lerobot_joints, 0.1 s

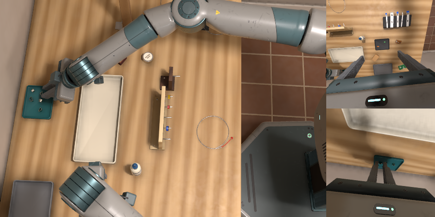R joints 88 19 -108 49 -108 46 -131, 950 -229 794, 62 -5 -79, 8 100 0, 18. L joints 112 21 -100 63 109 -98 41, 729 169 1054, 0 0 -100, 0 100 0, 128. Torso joints 592. Camera 582 292 2162, -1 -32 -95, -100 2 0
{"right_j1.pos": 88.2, "right_j2.pos": 18.8, "right_j3.pos": -107.9, "right_j4.pos": 49.3, "right_j5.pos": -108.2, "right_j6.pos": 45.5, "right_j7.pos": -131.0, "right_grip.pos": 14, "left_j1.pos": 112.4, "left_j2.pos": 21.1, "left_j3.pos": -99.9, "left_j4.pos": 62.8, "left_j5.pos": 109.1, "left_j6.pos": -98.1, "left_j7.pos": 41.2, "left_grip.pos": 100, "t1.pos": 591.7}

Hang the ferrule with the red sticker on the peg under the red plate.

{"right_j1.pos": 93.3, "right_j2.pos": 22.4, "right_j3.pos": -108.2, "right_j4.pos": 58.7, "right_j5.pos": -109.1, "right_j6.pos": 50.0, "right_j7.pos": -126.8, "right_grip.pos": 14, "left_j1.pos": 112.5, "left_j2.pos": 21.2, "left_j3.pos": -99.9, "left_j4.pos": 62.9, "left_j5.pos": 109.2, "left_j6.pos": -98.1, "left_j7.pos": 41.3, "left_grip.pos": 100, "t1.pos": 591.8}
